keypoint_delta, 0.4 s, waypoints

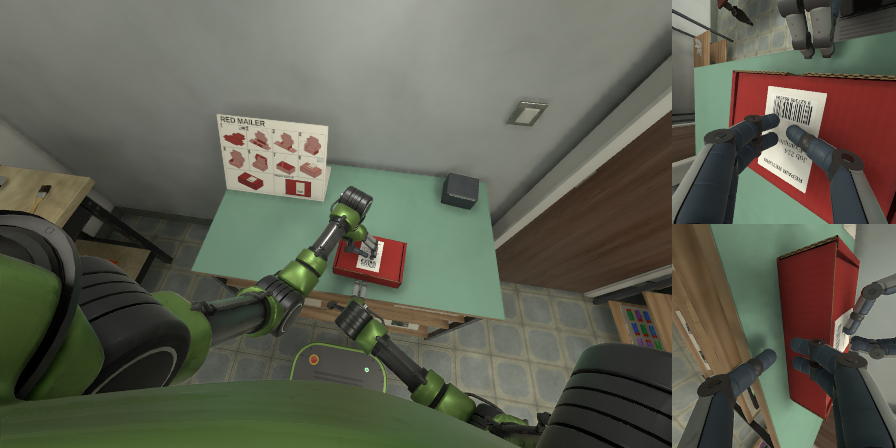R 78 897 251, 19 61 77, 14 -79 60, 16, tips 0 -17 145, 12 15 146, -12 16 146. L 108 845 361, 50 81 -32, -82 56 14, 7, tips 0 11 145, 12 -13 146, -12 -13 147. Base. Camera 935, 0 87 49, 100 0 0

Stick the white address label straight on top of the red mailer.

R500500500t500500500i500500500m500499500 L491505465489506499510492496t500513504i500499501m500500500 B500500500
